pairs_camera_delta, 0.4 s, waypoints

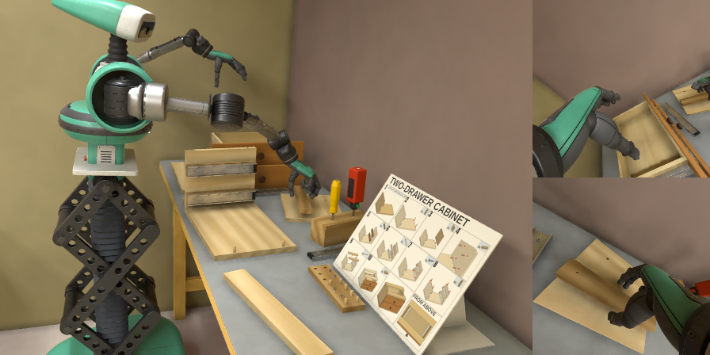R 129 59 1810, -9 95 29, 99 7 8, 56, tips 15 11 125, 24 82 125, 6 82 125, -10 40 66, -22 40 59. L -141 -382 1989, 24 95 20, -94 28 -20, 96, tips 15 12 123, 21 -106 124, 4 -106 125, -13 -107 122, -28 -104 102. Base. Camera 646, 5 -95 -30

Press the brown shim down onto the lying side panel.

R: position x=+2 y=-13 z=-5 rotation rx=-0.1 ry=+0.0 rz=+0.0 grip=+1 thumb thumb_x=+0 thumb_y=+0 thumb_z=+0 index index_x=+0 index_y=+0 index_z=+0 middle middle_x=+0 middle_y=+0 middle_z=+0 ring ring_x=+0 ring_y=+0 ring_z=+0 little little_x=+0 little_y=+0 little_z=+0 | L: position x=+0 y=+0 z=+0 | base forward=+0 left=+0 turn_left=+0.0
